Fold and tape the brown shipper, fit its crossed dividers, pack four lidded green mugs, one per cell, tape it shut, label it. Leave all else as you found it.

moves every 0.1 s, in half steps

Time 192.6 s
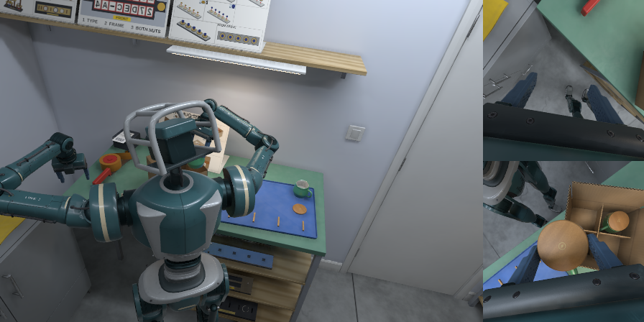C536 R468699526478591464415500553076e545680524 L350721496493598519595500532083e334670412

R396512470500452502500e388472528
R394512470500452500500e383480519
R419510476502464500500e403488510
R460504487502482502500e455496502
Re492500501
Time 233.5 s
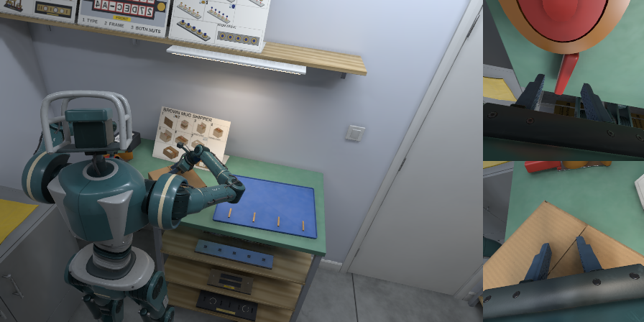C536 R437748554428568511515499599042e514711483 L349760563488587453597500477060e326683526

L502570502
L502566502
L502552502
L500536502
L500518502
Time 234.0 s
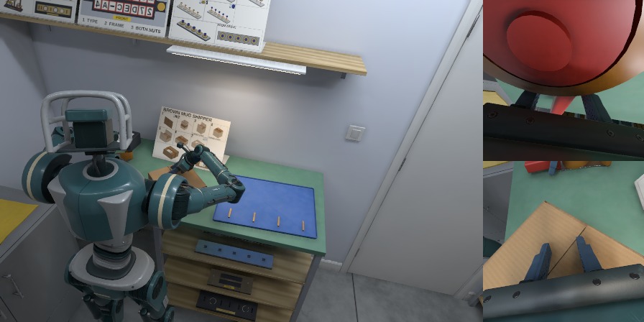C536 R437748554428568511515499599042e514711483 L349774563488587453597500477060e330692527

hold
hold
L502500502500500500460
L500500502500500500460
L500500502500500500460
L500502502500500500460
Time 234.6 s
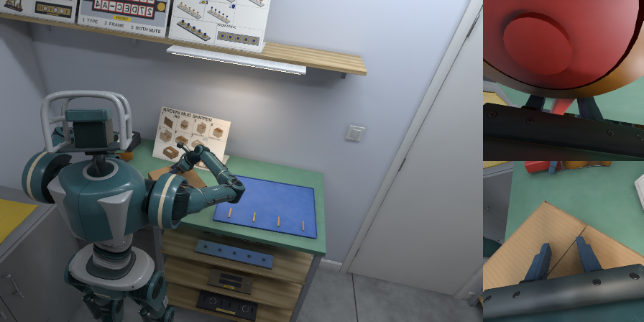C536 R437748554428568511515499599042e514711483 L349774564489588453597500477039e330693527

L502502502500500500461
hold
hold
hold
L500498500
L500476500
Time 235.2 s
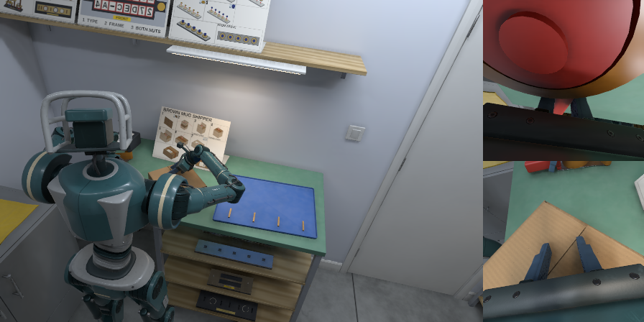C536 R437748554428568511515499599042e514711483 L349774563489588453597500476022e330693527

L500450502e486462502
L501430504
L501424504
L501448504
hold
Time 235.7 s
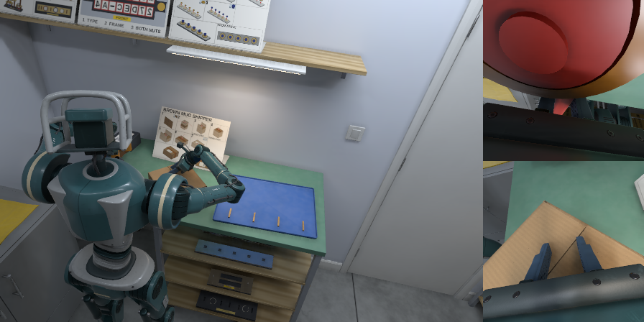C536 R437748554428568511515499599042e514711483 L349759564489587453597500476022e326683526

hold
hold
R506526499497500495500 L526486488518494489500
R507530497 L549474472532490477500
R507534495497500493500 L566462460540484468500e401452449
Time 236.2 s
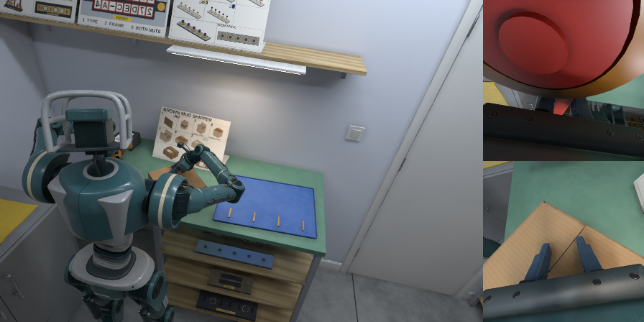C536 R437748555428568511515499599042e513711483 L353757561496593462598495479022e317679523

R507538495 L574456456535478459500
R509540497495498493500 L583450451530474452500
L586448450523472447500
L586446450515472446500
L584444449507470444500
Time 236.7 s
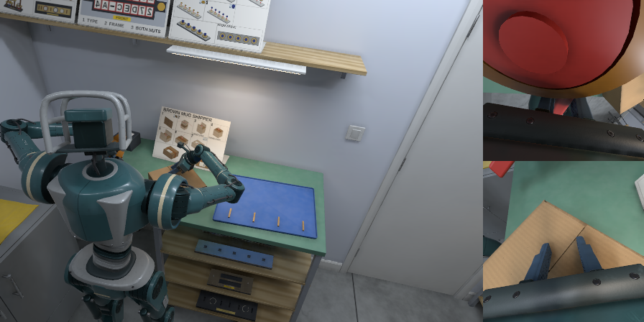C536 R437748554428568511514499599042e513711483 L374744547540591490591459496022e296676507

L582442447502470443500e453512445
L580440447496470442500e463512453
L578440448491472444500
L578440448485474445500
L578440448481474446500
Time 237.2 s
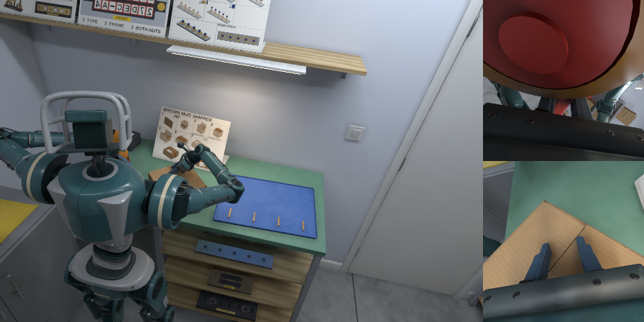C536 R437748554428568511514499599042e513711483 L395730532580559502558421520022e287680496

L577438450477476445500
L580438457475478447500
L583440467470480448500
L586442474468482452500
L586444482466482452500
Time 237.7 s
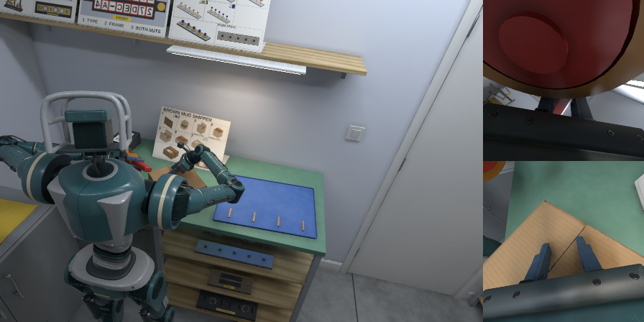C536 R437748554428568511514499599042e513711483 L417714521598517510511413549022e291691500

L588442487464482451500
L587442490461484453500
L587442490461486453500
L589444491459486454500
L587446490457488454500
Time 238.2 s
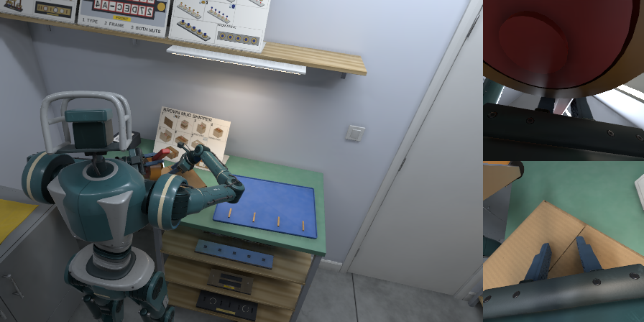C536 R437748554428568511514499599042e513711483 L440698517595480524469440574022e313718509

L587446490457490454500e638596499
L585446490457490454500
L585446488457490456500
L585452490455492456500e664584429
L587456490455492456500
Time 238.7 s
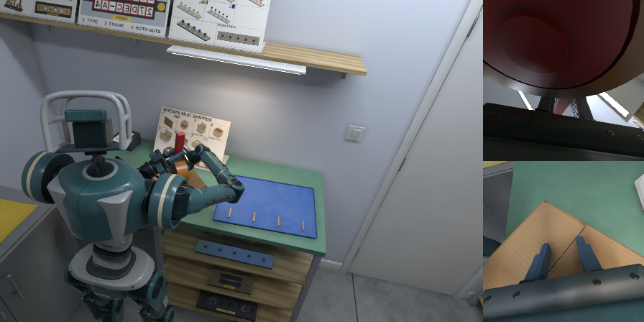C536 R437748554428568511514499599042e513711483 L462684514579457543448489585022e352741502

L574480492460492463500
L550520494472496473500
L524544500484498485500
L510532502
hold
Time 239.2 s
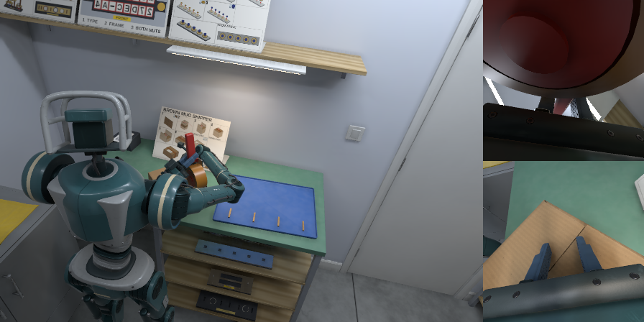C536 R437748554428568511514499599042e513711483 L473687512567452556445518582022e370750484

hold
hold
hold
hold
L503498509498500500500
hold
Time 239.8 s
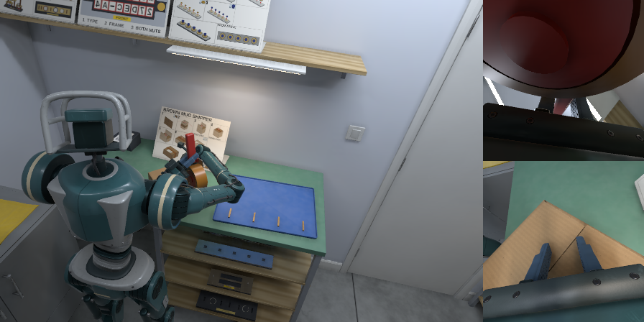C536 R437748554428568511514499599042e513711483 L473687512568452556445518582022e370750484

hold
L501500506498500498500
hold
L501504504498500500500
L497528508
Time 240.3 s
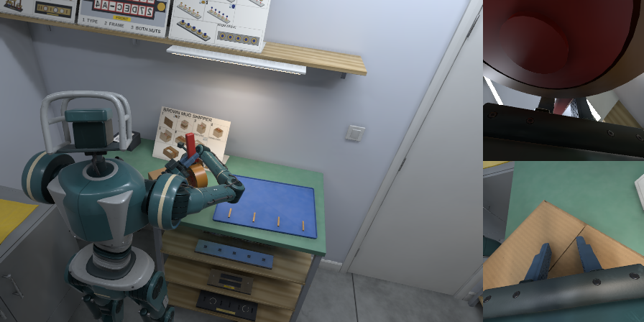C536 R437748554428568511514499599042e513711483 L473688512567452556445519582022e370750484

L494558513e469510493
L491576517e460510495
L491576517e464506500
L491562519
L490544523
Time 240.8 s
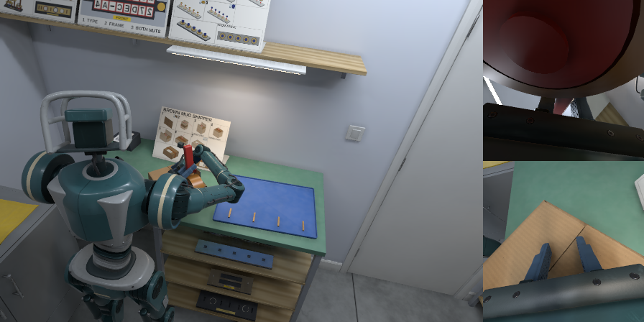C536 R437748554428568511514499599042e513711483 L471705516568453556445519582022e362752483

L487522526498500498500
L487508528
L487500526
L490500523
L493494519
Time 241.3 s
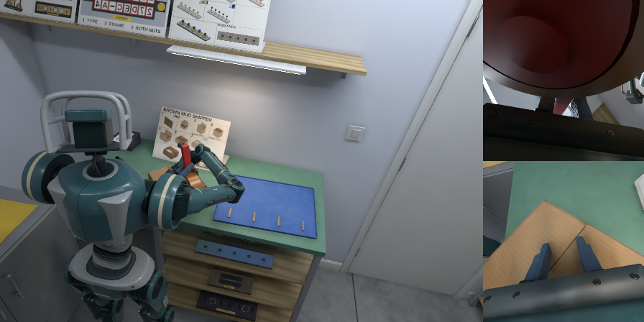C536 R438748554428568511514499599042e513711483 L468707520567453557447523581022e358752485

L495488515
L496478513
L496472511
L496470511505498505500
L496472513
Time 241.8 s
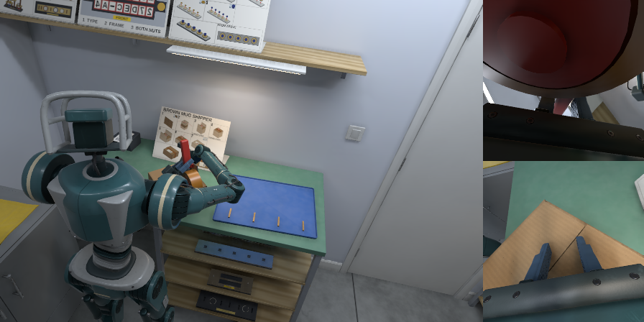C536 R437748554428568511514499599042e513711483 L467701521566453558446525581022e359752484

L498472512507500505500
L501470508511500506500
L498474510513498508500
L498486512509498508500
L495496515507500505500
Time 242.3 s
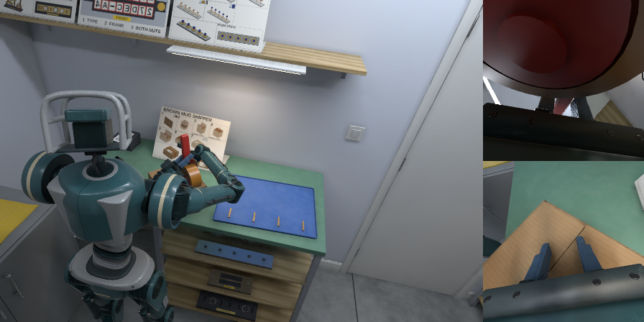C536 R437748554428568511514499599042e513711483 L467696523568452556445517582022e360750487

L493502515504500503500
L491506519502500500500
L490506521502500500500
L493508519
hold
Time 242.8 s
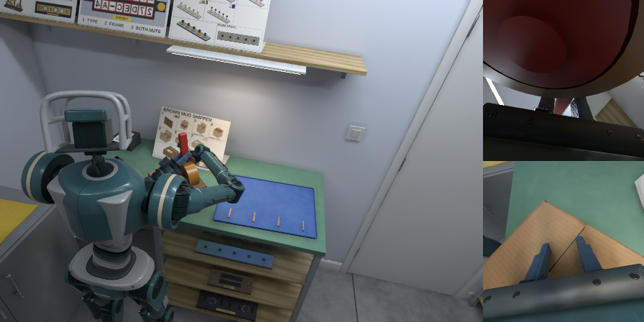C536 R437748554428568511514499599042e513711483 L464696526569451554445514582022e357750489

hold
hold
R507516497
R510494500495500493488
R533488518
R559488536
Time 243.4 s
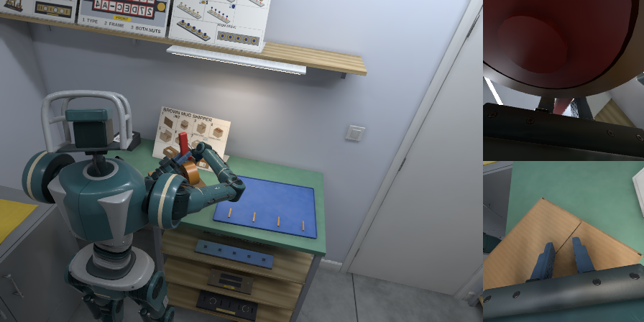C536 R442747556429570509514501599030e514710483 L464696527569452554445515582022e357750489

R573496545500500498500e498480512
R572502545 L499508504
R550516531 L491508519498500500500
R524530514 L479508537496500499500e475492516
R507526505 L469508552496500497500
